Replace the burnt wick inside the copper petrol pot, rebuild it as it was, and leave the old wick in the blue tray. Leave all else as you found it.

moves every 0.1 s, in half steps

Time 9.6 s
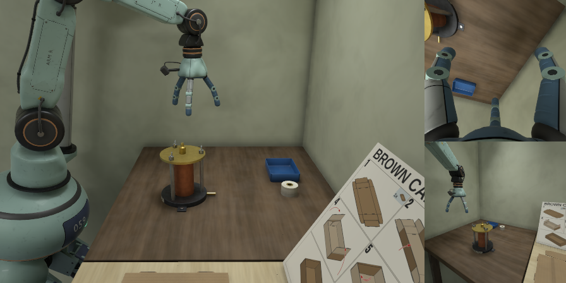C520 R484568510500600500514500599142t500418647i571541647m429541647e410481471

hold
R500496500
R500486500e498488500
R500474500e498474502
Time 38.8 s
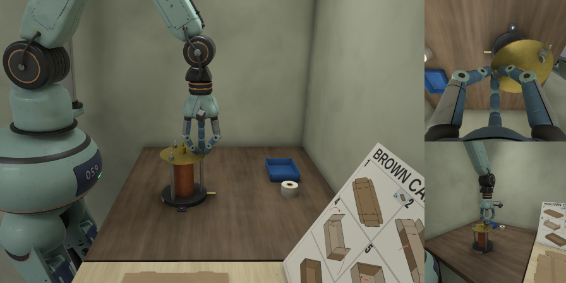C520 R491584455500600500412500548013t500485646i512507646m488507646e439452461

R500484500i496498498m504499499
R500480500t500502499m503500499
R502476498500504500500
R518462497500526500500
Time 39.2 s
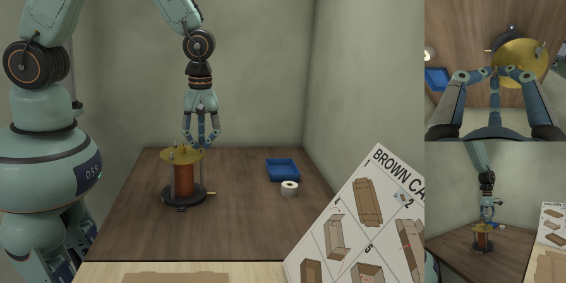C520 R491581455500600500412500548011t500486646i512507646m488506646e436450462

R540450497500554500500
R563464495500582500500m504500498
R577488492500604500500
R581516492500612500500
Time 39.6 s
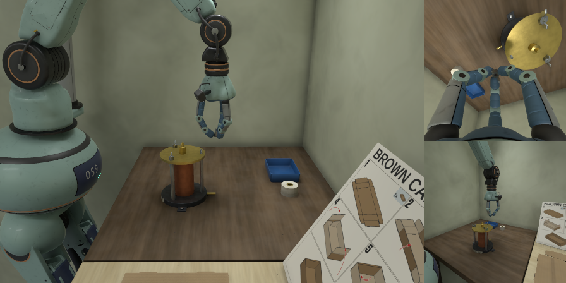C520 R503573454500600500454500589011t500486646i512507646m489506646e439452461

R573538494500612500500
R559558495500612500500m503501499
R544572496500614498500
R530580496500612498500
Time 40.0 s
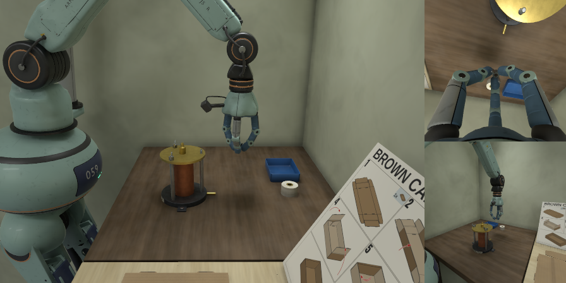C520 R517584453499600500537500593011t500486646i512507646m489506646e453463460

R522584498498614500500m503499499
R516584499498614500500
R510584501500610498500
R504576500500592498500
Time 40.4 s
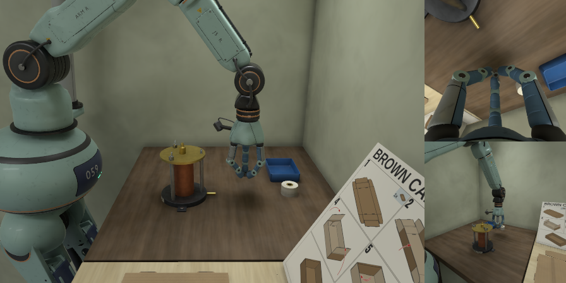C520 R521603452499600500594501534011t500486646i512507646m489506646e463475459

R500562498500568498500
R500534500500536498500
R500510500
hold
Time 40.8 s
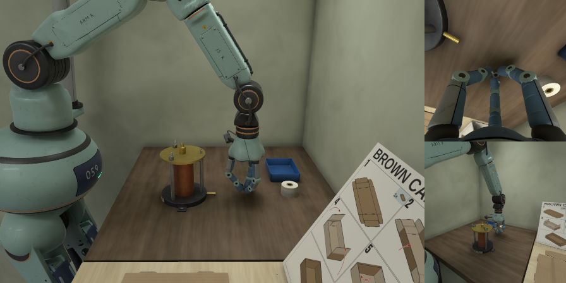C520 R521611452500600500600500503011t500486646i512507646m489506646e467481458

hold
R500516500
R500530500
R500528500
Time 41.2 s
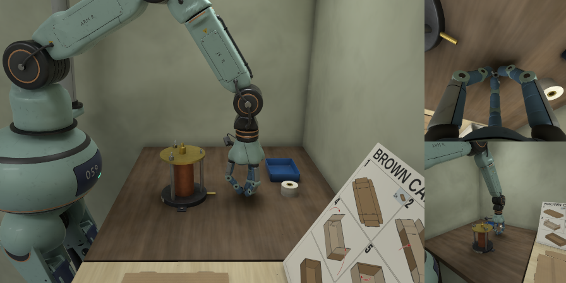C520 R521615452500600500600500503011t500486646i512507646m489506646e468483458

R498518500
R498508500
hold
hold
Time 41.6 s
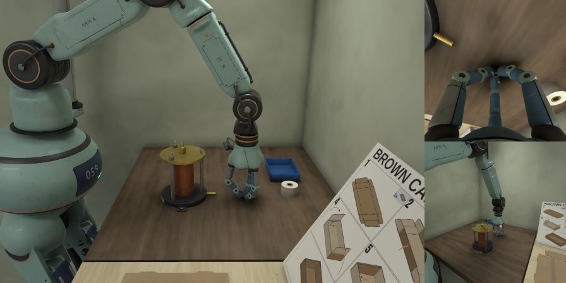C520 R521617452500600500600500503011t500486646i512507646m489506646e469484458

Ri498499499m502500499
Rt500499500i500499500m501500500
Rt500498500i502501500m498501500
Rt500496500i504502500m496502500
Ri503502500m497502500
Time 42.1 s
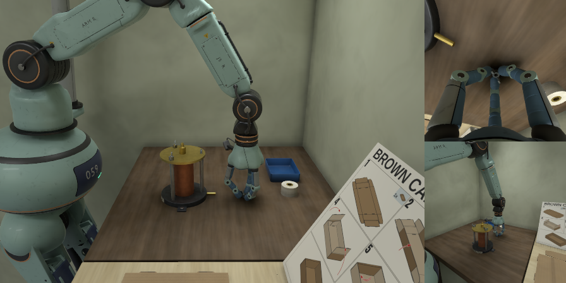C520 R520617452500600500600500503014t500485646i514508646m487506646e469484458

hold
Rt500498500m498501500
Ri502501500
R500494500
R500482500i502501501
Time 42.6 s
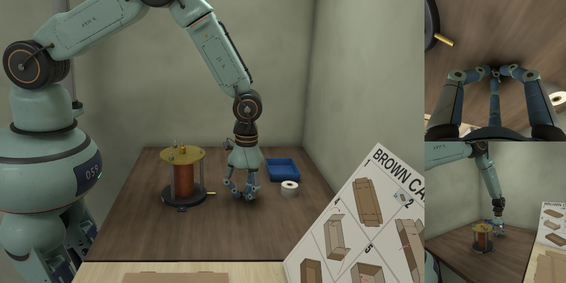C520 R520617452500600500600500503020t500482646i516509646m485508646e469484458

R500468500t500500501m499501501
R502458500
R502466500t500499501m499501501
R500482500
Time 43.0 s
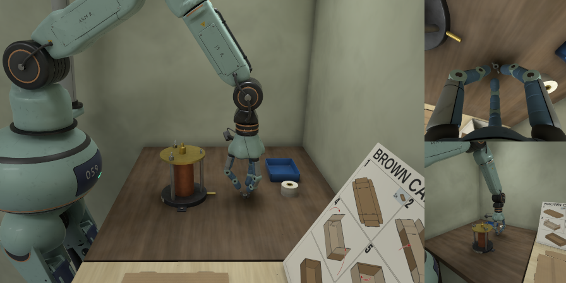C520 R521609452500600500600500503022t500481646i517510647m484509646e466479458

Rm500501500
hold
hold
R500468500500514500500t500504499i495497498m505497498
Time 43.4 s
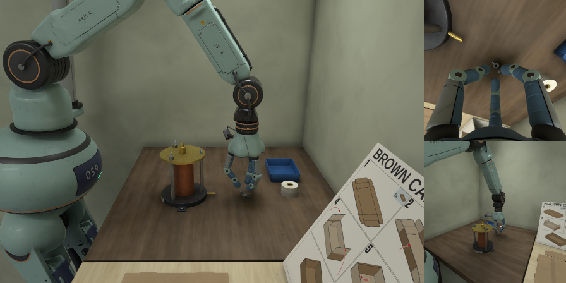C520 R520608452500600500600500502023t500481647i517510647m484510646e465479458

R498430500500532500500t500517492i479488488m521488488
R490400503500556502500t500506497i492496496m508496496
R479386506500578502500t500517491i479488486m520488486
R465382509500594500500t500495503i504503504m496503504
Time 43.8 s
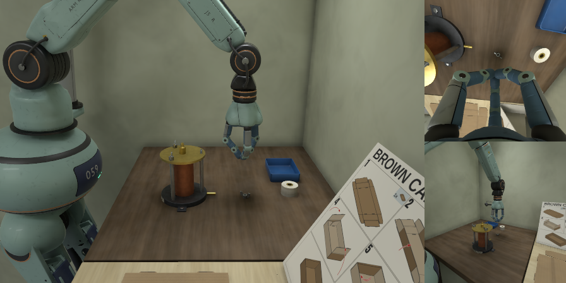C520 R517585453500600500589500455000t500492642i506502641m494502641e456466460

R445392516500604502500t500499501i500501501m500500501
R420428522500606502500t500493504i507505505m493505505
R397462528500606502500
R385486533500604502500
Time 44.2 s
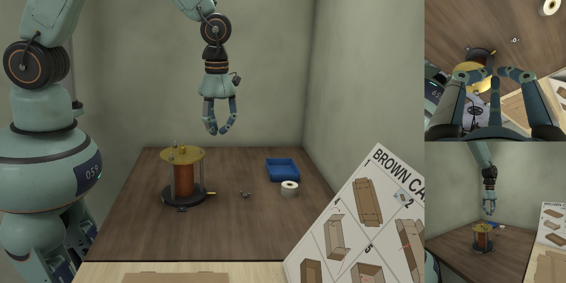C520 R498571459500600500529500404012t500485646i512507646m488507646e437450463

R381496533500604502500
R385504531500598502500
R395512528500588502500
R432528519502564502500
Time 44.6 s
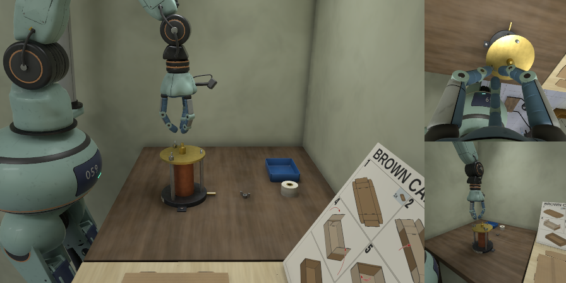C520 R477572465500600499467500406014t500484647i513507647m487507647e422442466

R465540511502540500500
R490528503500518502500
R498508500500506502500
hold
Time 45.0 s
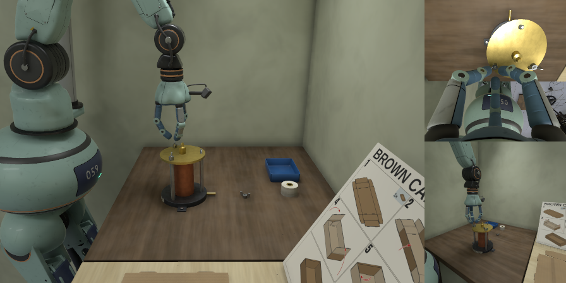C520 R472578466500600500450500414014t500484647i513508647m487507647e424443466

R500500500
hold
hold
hold
hold
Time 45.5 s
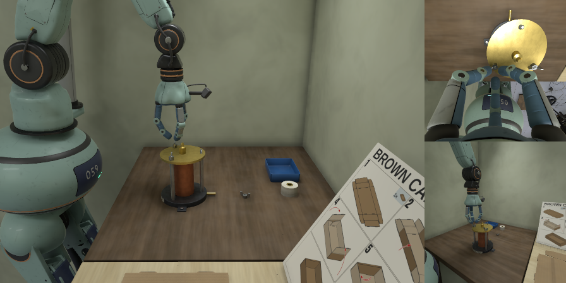C520 R472578466500600500450500414014t500484647i513508647m487507647e424443466

R500514500
R500526500
R502530502
R500524502500492500500
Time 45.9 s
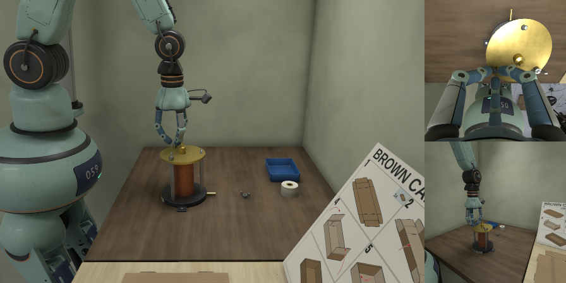C520 R472581466499600500450500414014t500484647i513507647m487507647e428445466

R498516500500450500500
R498506500500406498500
R498500500500386500500t500501500
R498500500500382500500
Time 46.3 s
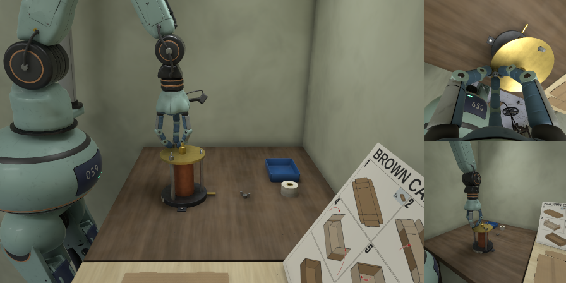C520 R472584467500600500506500400015t500484647i513508647m487508647e429446466

R500500500500382500500
R500500498500382500500
R500500498500382500500
R500500498500382500500t500502499
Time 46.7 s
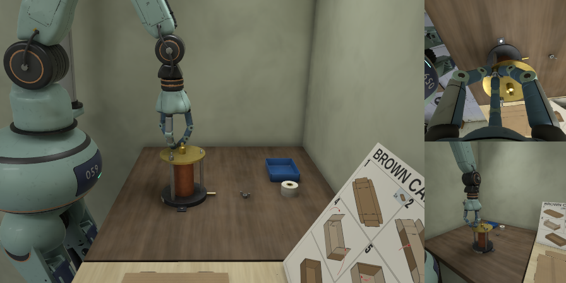C520 R472584467500600500582500443015t500484647i513508647m487508647e429446466

R500500498502382500500
R500500498502384500500
R502500498500382500500t500502499
R502500500500382500500
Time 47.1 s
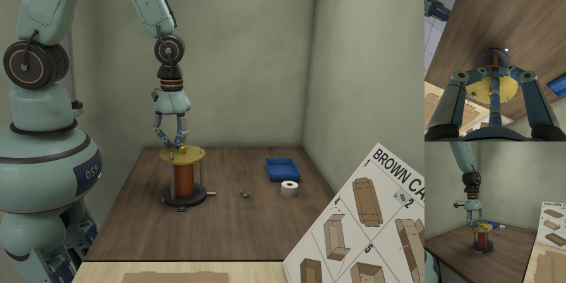C520 R472584466500600500596500528015t500484647i513508647m487508647e429446466

R502500500500380500500
R502500500500382498500
R502500500500384498500
R502500500500382500500
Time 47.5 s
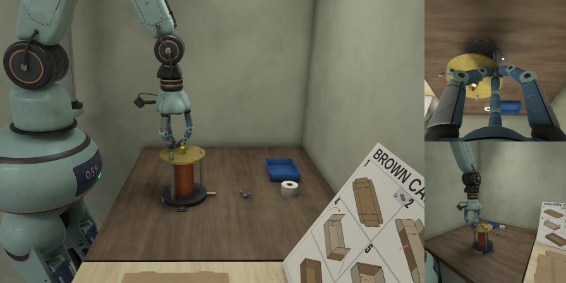C520 R472584466500600500538500592015t500484647i513508647m487508647e429445466

R502500500500380500500
R502500500500382500500
R502500500500382500500
R502502502500380500500
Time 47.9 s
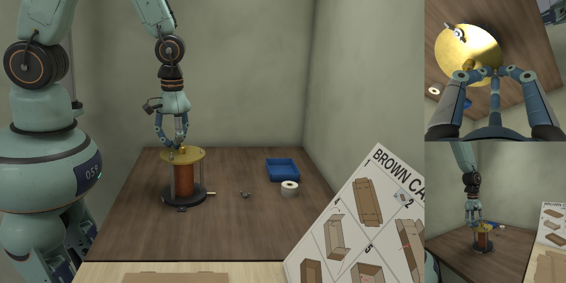C520 R472584466499600500452500588015t500484647i513508647m487508647e429446466

R500502502500380500500t500503499
R500496502500392500500
R500480502500432500500t500502499
R500464502500484500500
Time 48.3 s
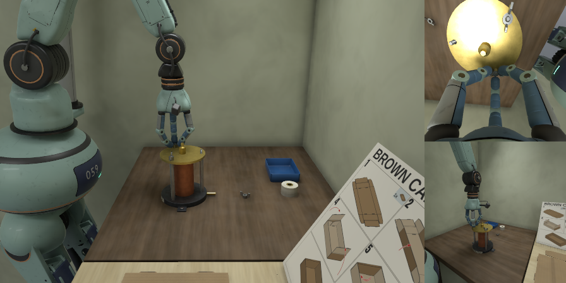C520 R472582466500600500405500531015t500485647i513508647m487508647e428445466

R498472502500544500500
R498490500500590500500t500500501
R500500498500608500500t500499501
R502500500500610500500
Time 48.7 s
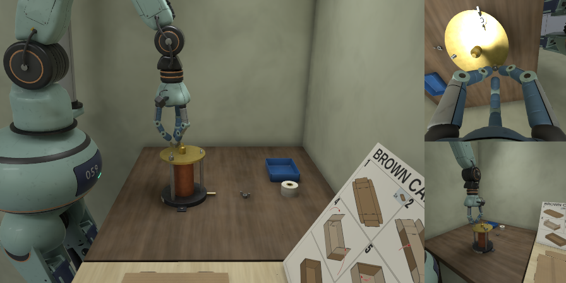C520 R472579466500600500435500576014t500486647i513508647m487508647e424443466

R500500500500612500500t500499500
R500500500500610500500
R500500500500610500500
R500500500500612500500
